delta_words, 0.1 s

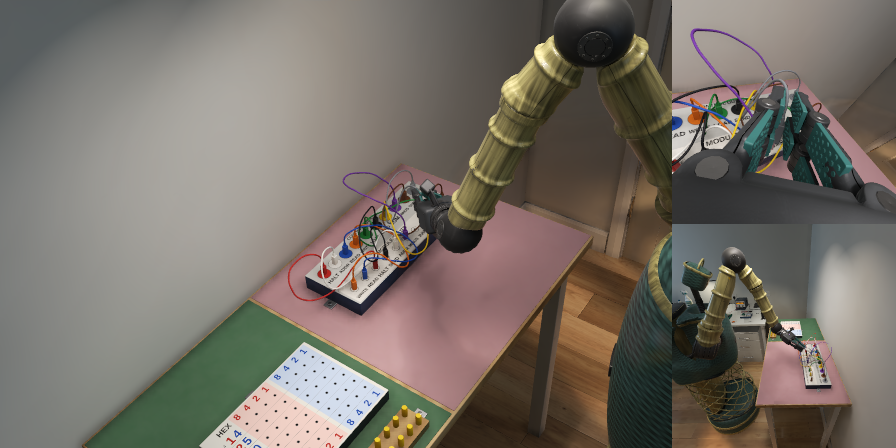R 98 1086 1336, -24 37 90, 97 0 26, 10. Base. Camera 1270, -6 65 76, 100 9 0

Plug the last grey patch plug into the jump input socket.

R down 20 away 15 tipaway 13 ccw 4 tipleft 4 close 10 B500500500
